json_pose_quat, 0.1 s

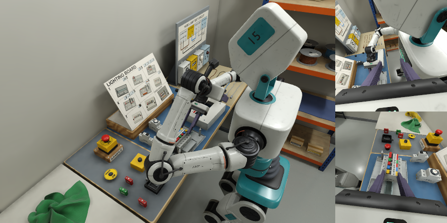R 390 43 76, 7 73 -68, 100 -10 1, 44. L 225 93 399, -7 -75 -65, -100 9 0, 66. Base. Camera -5 799 926, 43 -63 -65, -84 -54 -2
{"right": {"position": [0.390, 0.043, 0.076], "rotation": [0.266, -0.679, -0.617, -0.296], "gripper": 0.044}, "left": {"position": [0.225, 0.093, 0.399], "rotation": [0.308, 0.612, -0.673, 0.279], "gripper": 0.066}, "base": [0.000, 0.000, 0.000]}

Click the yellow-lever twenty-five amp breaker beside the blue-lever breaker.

{"right": {"position": [0.390, 0.044, 0.075], "rotation": [0.256, -0.684, -0.621, -0.283], "gripper": 0.066}, "left": {"position": [0.226, 0.094, 0.400], "rotation": [0.308, 0.612, -0.672, 0.279]}}
